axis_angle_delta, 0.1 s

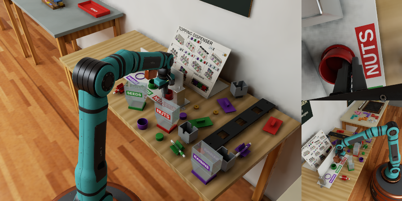R 665 286 39, 0 -2 -100, -100 -7 0, 4. Base. Camera -52 -683 1000, 41 65 -64, 82 -56 -4

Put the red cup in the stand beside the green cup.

position: 0.0 -0.1 -0.3; gripper: 0.0
base: 0.0 0.0 0.0
